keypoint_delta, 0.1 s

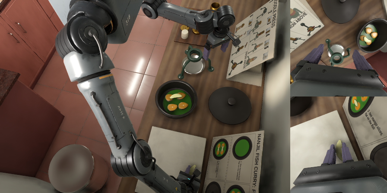R 102 1074 119, 29 75 59, 90 0 -43, 23. L 244 878 643, -3 99 -11, -89 -8 -46, 94. Base. Camera 1120, -10 90 43, 99 11 0

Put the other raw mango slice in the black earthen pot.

R499460505505500498497500501 L500500499 B500500500
